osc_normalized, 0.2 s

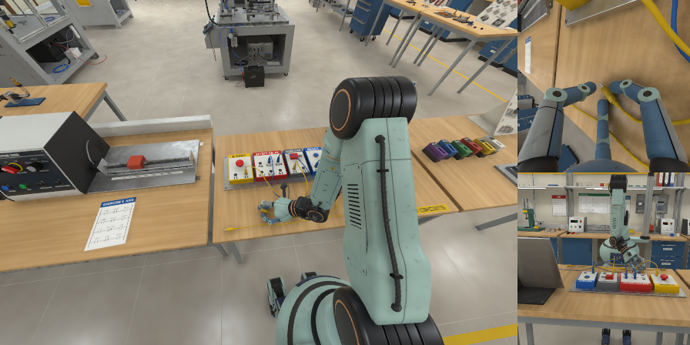R 341 134 18, 35 65 -67, -31 -60 -74, 25, tips 0 -21 147, 18 8 146, -18 8 145. Base. Camera 44 199 715, 58 -8 -81, -14 -99 0

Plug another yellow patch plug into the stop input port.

[0.003, -0.005, 0.030, 0.000, 0.000, 0.000, 0.63, 0.000, 0.000, 0.000, 0.000, 0.000, 0.000, 0.000, 0.000, 0.000, 0.000, 0.000, 0.000]
